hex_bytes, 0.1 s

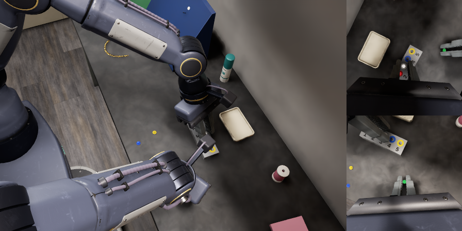R 63 706 252, 25 92 32, 79 0 -62, 9. L 107 691 368, 27 93 -26, -70 0 -72, 17. Camera 721, 3 86 51, 100 -4 0

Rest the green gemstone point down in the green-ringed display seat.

80D8097E58427F983BF1080D7FF7D77F88457EED7A
